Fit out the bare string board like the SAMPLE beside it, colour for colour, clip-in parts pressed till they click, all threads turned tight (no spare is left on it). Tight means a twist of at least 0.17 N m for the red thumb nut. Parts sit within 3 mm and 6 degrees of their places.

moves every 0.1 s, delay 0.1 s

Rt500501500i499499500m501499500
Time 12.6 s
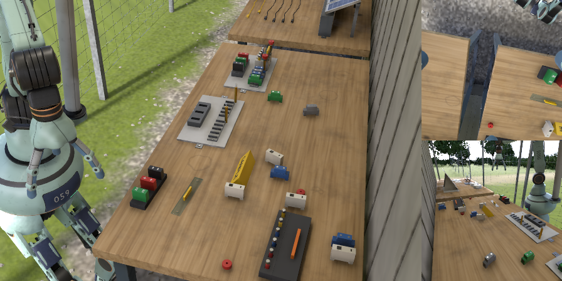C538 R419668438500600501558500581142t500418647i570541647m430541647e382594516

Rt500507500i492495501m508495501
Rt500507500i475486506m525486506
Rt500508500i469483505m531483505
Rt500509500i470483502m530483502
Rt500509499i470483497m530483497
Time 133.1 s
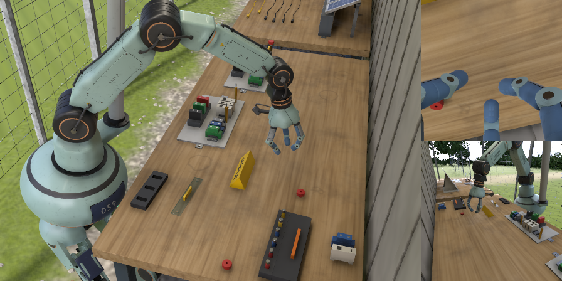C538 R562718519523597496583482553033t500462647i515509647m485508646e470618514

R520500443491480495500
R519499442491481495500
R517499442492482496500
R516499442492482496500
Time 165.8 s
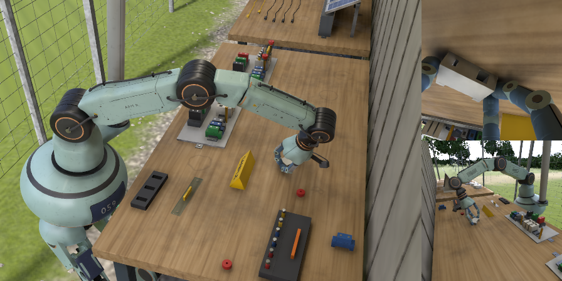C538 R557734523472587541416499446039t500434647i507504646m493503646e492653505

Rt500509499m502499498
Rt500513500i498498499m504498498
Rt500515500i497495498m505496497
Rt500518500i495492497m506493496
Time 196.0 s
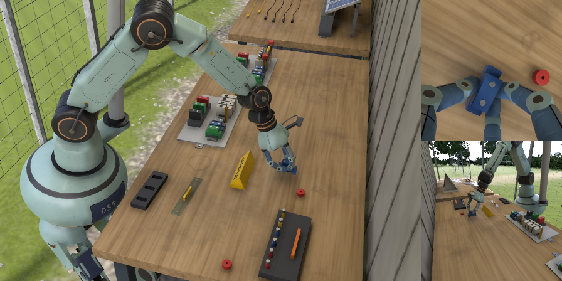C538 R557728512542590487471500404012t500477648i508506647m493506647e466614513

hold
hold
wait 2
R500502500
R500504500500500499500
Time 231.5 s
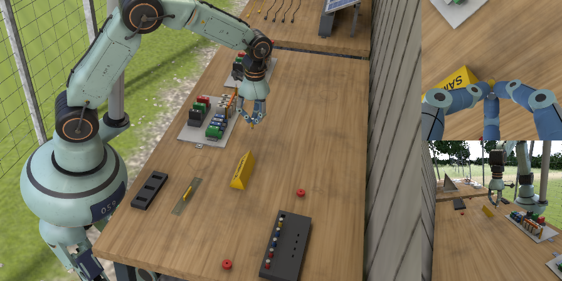C538 R531707552501600498599499513005t500489646i509505646m491505646e457607524

R474495554501495500500
R472495553501495501500
R471495553501495501500
R471496553501496500500
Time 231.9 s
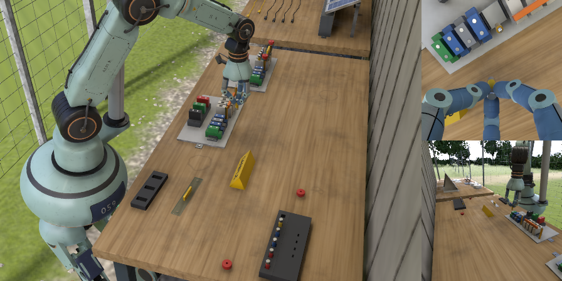C538 R520704576501600499598499521005t500489646i509505646m491505646e453606532

R472500550
R478514539500499501500
R487527524i487491492m514493491
R495528511
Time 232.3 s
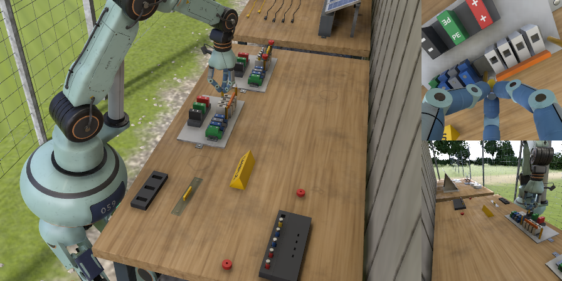C538 R510711593501600498597500523005t500489646i509505646m491505646e453608541

R499519503501500500500
R500509500
hold
hold
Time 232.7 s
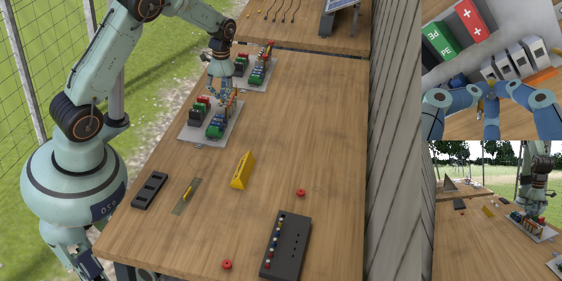C538 R510715593501600499597499523005t500489646i510505646m492505646e455609542

R500500499
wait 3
R500501500
R500502500502499501500
R500504500
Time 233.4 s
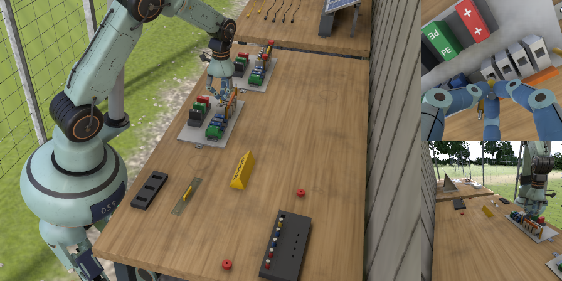C538 R510715593501600499597499523005t500489646i510505646m492505646e455609542

R500504500
R500505500
R500506500
R500506500
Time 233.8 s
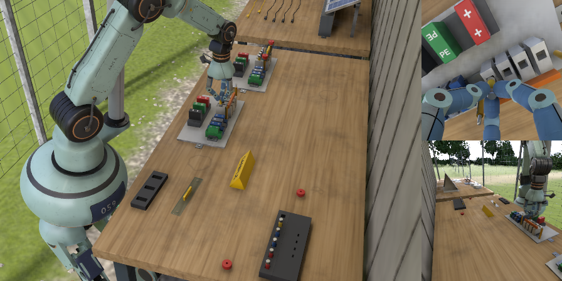C538 R510717593500600501597500524005t500489646i510505646m492505646e456609542

R500505500
R500505500
R500505500
R500505500i486492491m513492492
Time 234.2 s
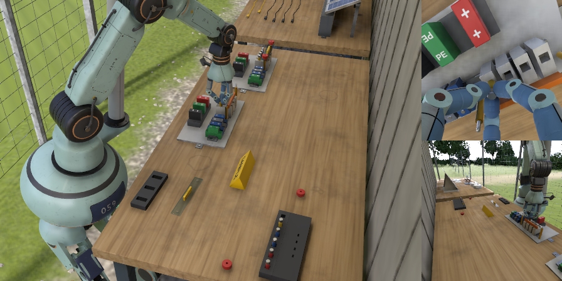C538 R510720593500600501597500524005t500489646i510505646m492505646e456610543

R500506500
R500504500
R500503500
R500500500
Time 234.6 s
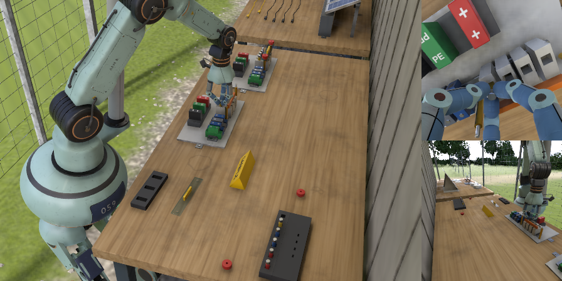C538 R510721593500600501597499524005t500489646i509505646m491505646e457611543

hold
hold
hold
hold
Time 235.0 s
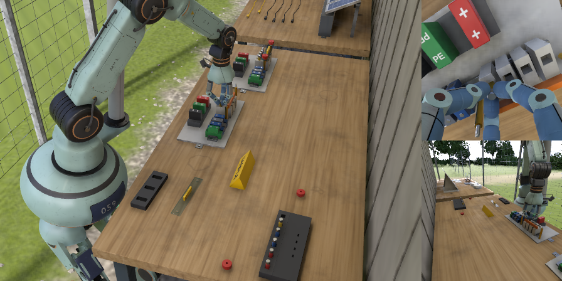C538 R510721593500600501597500524005t500489646i510505646m491505646e457610543

hold
Rt500506497i492495495m509495495
Rt500501499i498499499m502499499
Rt500498500i501501500m498501500
Rt500496500i503502500m497502500
R500501500t500496500i504502500m496502500
hold
Rt500498500i503502500m497502500
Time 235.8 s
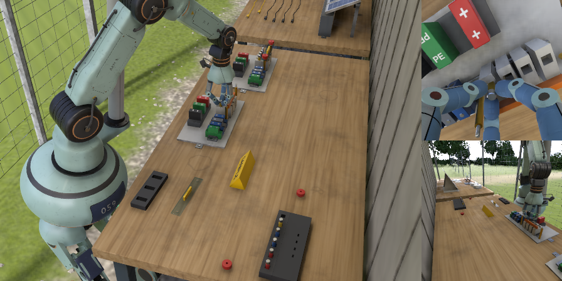C538 R510721593500600501597500524013t500485646i513507646m488507646e457611543

hold
R500499500t500498500m498502500
R500498500t500499501
R500494500
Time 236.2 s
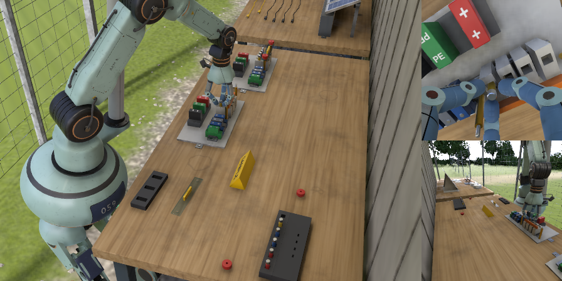C538 R510720593500600501597500524019t500482646i515509646m485509646e457610543

R500487500
R502476497
R506462491
R513458481500502500500
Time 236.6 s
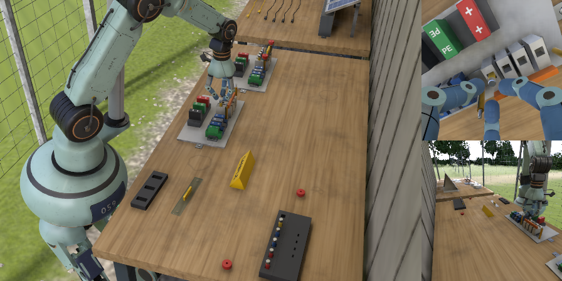C538 R511710592500600501597499524019t500482647i515509646m485509646e453607539

R523473466500503500500
R531490454500505500500
R534501449499506500500
R534506447499506500500
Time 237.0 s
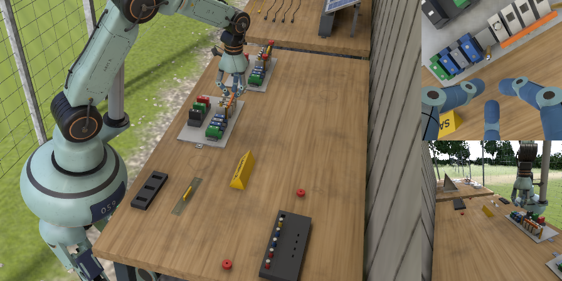C538 R523703573500600501599500517019t500482647i515509646m485509646e454606531

R532508448499507500500
R530508447500508500500
R528509445500508500500
R527509444499508499500
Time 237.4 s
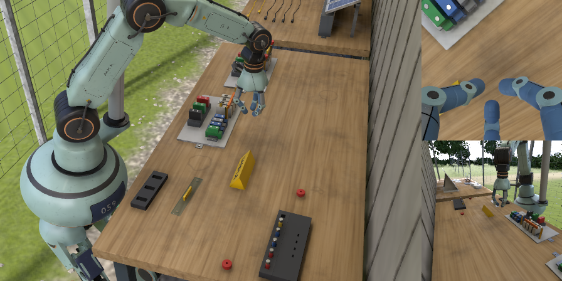C538 R536707550500600502600500506019t500482647i515509646m485509646e460609524

R525508444499508499500
R523508443499509500500
R519508442499509500500
R516508440499509500500
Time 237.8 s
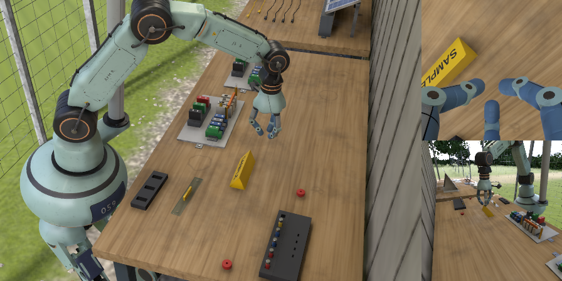C538 R545710524500600501600500493019t500482647i515509646m485509646e466614515

R512508440499509500500
R509508440499508499500
R505509439499508499500
R500508439499508500500
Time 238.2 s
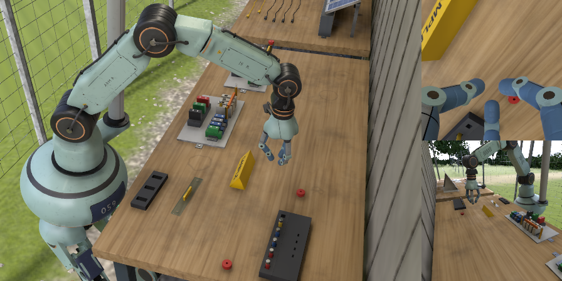C538 R549714498500600501598500480019t500482647i515509646m485509646e469618505

R496508438499508500500
R494508439499507500500
R493508439499506500500
R494507441499505500500
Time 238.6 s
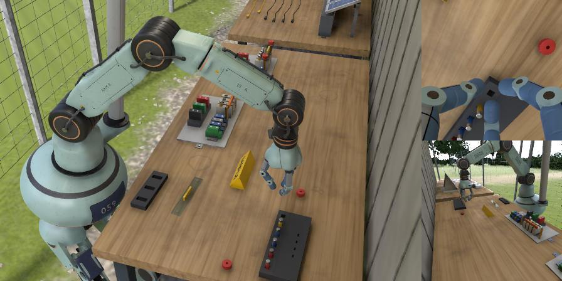C538 R546718467500600501595500469019t500482647i515509646m485509646e469622495

R494507445499503500500
R495505455499502500500
R496504470
R498502484
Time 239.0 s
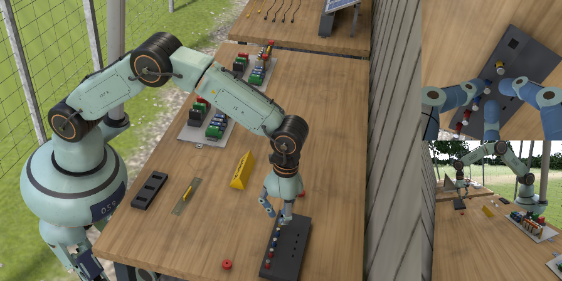C538 R543720451500600500594500466019t500482647i515509646m485509646e470626486

R500501494
R500500498
R500500500
hold
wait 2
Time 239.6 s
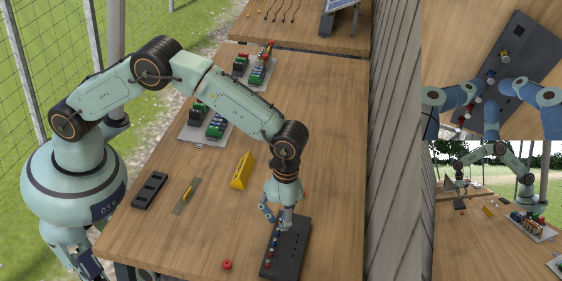C538 R543720450500600500594500466019t500482647i515509646m485509646e470627485

hold
R500508500
R499517500501500500500
R499519500
R500516500
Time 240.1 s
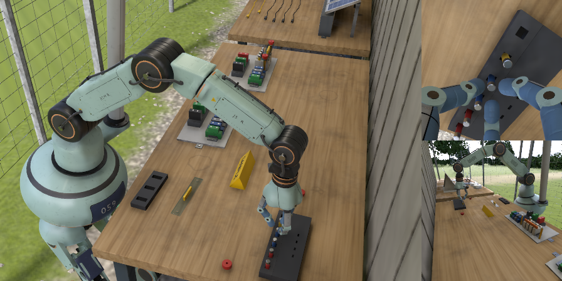C538 R543725450500600501594500466019t500482647i515509646m485509646e471629485

R500509500
R500503500
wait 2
Rt500506500i496498501m503498501
hold
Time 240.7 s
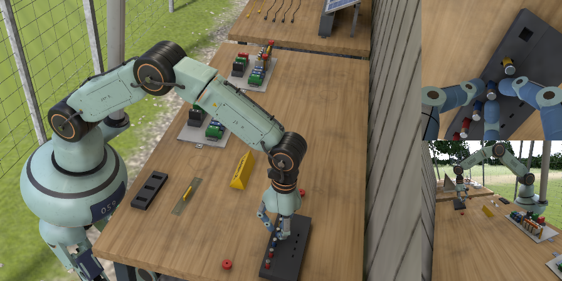C538 R543728450500600501594500466018t500484647i515509646m485509646e472630484

Rt500506500i496498500m504498500
Rt500506500i495497500m505497500
Rt500506500i495497500m505497500
Rt500502500i497498500m503498500
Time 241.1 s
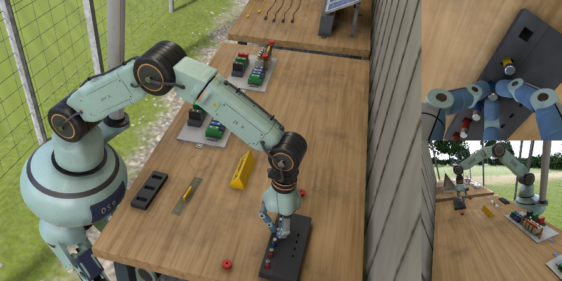C538 R543728450500600501594500466007t500490648i510506648m489507648e472629484

Rt500505497i494496496m506496496
R500501500t500509494i488493492m512493492
Rt500513492i484491489m516491489
hold
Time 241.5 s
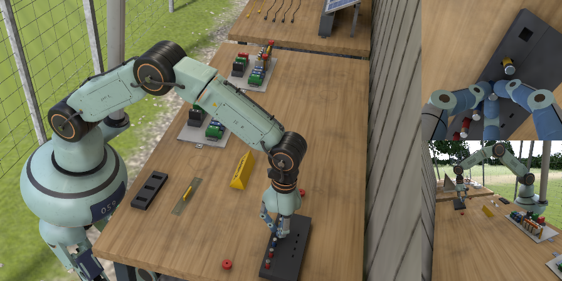C538 R543728450500600501594500466005t500492646i509505647m490506647e472629484

hold
Rt500511494
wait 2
R500499500500512500500
R500498500500526500500
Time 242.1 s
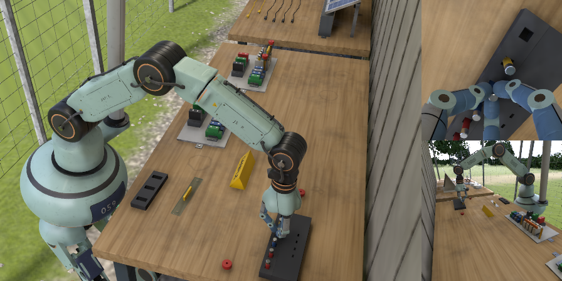C538 R543728450500600501593500464004t500492646i509505647m490506646e472629484

R500497500500539500500
R500496500500549500500
R500495500500554500500
R500494500500552500500
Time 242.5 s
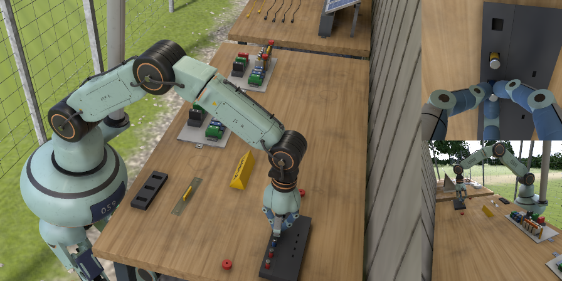C538 R543726450500600500554500416004t500492646i509505647m490506646e471629485

R500493500500543500500
R500494500500532500500
R500496500500518499500
hold
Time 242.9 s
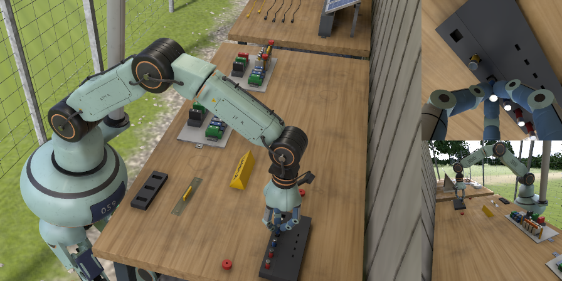C538 R543724450500600500499500400004t500492646i509505647m490506646e471628485

R500500500500501500500
Ri485493490
hold
R500499500
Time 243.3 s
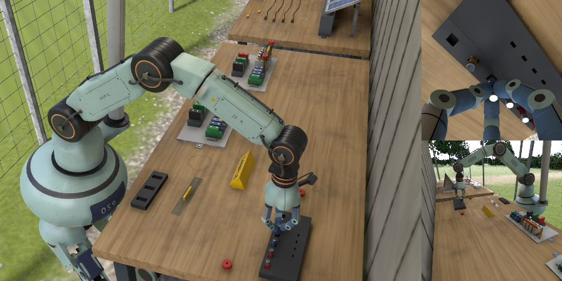C538 R543724450500600500497500400004t500492646i509505646m490506646e471628485

R500492501
R500482504
R502472517500497500500
R503467532500494500500
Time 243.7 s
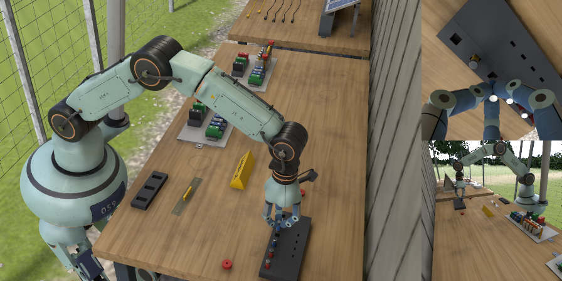C538 R543718451500600500498500400004t500492646i509505646m490506646e469624487

R505476546500489500500
R506487556500485500500
R506494561500482500500
R504495562501480500500
